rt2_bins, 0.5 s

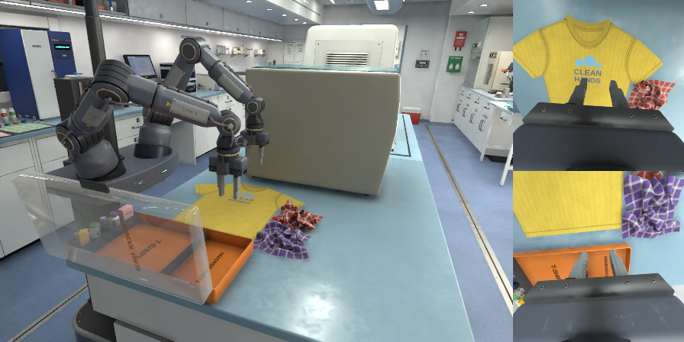R 568 -123 167, 0 1 -100, 100 0 0, 40. L 515 214 167, 0 0 -100, 100 0 0, 42. Base. Camera 989 -946 579, -35 87 -34, 93 38 2

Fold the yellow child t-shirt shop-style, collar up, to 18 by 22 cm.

0 130 146 63 128 129 128 162 157 170 62 128 128 128 158 128 128 128
